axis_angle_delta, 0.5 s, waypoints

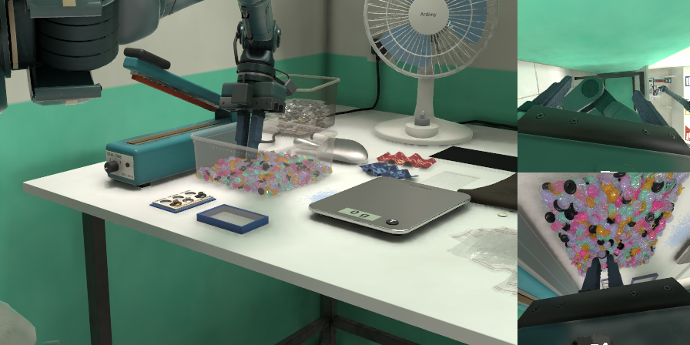R 415 -545 797, -29 22 -93, -79 -61 10, 13. L 78 343 513, 80 -57 -18, -8 -41 91, 110. Base. Camera -788 -144 1125, 91 -32 -28, -33 -94 0

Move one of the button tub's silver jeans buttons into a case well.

right position: 0.1 -0.3 -0.4; rotation: -0.35 -0.75 -0.57 0.2; gripper: 0.0
left position: 0.0 0.0 0.0
base: 0.0 0.0 0.0
